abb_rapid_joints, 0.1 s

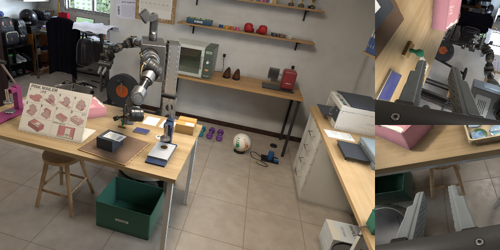R joints 71 72 -88 122 -29 8 64, 462 -242 178, 28 76 -59, 95 -32 3, 29. L joints 18 99 -76 57 -33 103 -88, 222 684 211, 35 -86 -38, 5 -39 92, 30. Torso joints 724. Base. Camera 151 2259 914, -18 -89 -42, -98 14 13
T_ROB_R: MoveAbsJ [70.6,71.8,-88.2,122.0,-29.3,8.2,63.8], vmax, fine, tool0;
T_ROB_R: g_MoveTo 29.2;
T_ROB_L: MoveAbsJ [18.3,98.7,-75.5,56.6,-32.9,102.9,-88.5], vmax, fine, tool0;
T_ROB_L: g_MoveTo 30.1;
Set_torso [724.2];
Set_base [0.0,0.0,0.0];

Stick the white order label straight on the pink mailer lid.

T_ROB_L: MoveAbsJ [10.2,93.7,-71.9,41.6,-24.1,104.2,-68.7], vmax, fine, tool0;
